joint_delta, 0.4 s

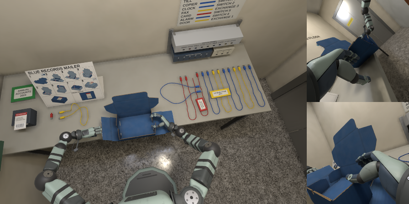R joints 65 45 53 79 -62 -17 -26, 526 -122 933, 6 99 -10, 94 -3 34, 46, tips 16 12 105, 17 71 105, 4 71 105, -7 71 102. L joints 94 49 34 68 -37 -57 -90, 517 236 908, 7 -48 -87, -11 87 -49, 60, tips 12 -3 104, 18 -76 106, 3 -75 105, -10 -76 102. Torso joints 763. Base. Camera 234 -78 2084, 35 -6 -94, -19 -98 0

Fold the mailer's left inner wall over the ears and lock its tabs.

R493497502492502500506503t497497500i500499500m500500500r497502500 L589438471557530515521499t500500500i500501499m500500500r500500500 B500500500
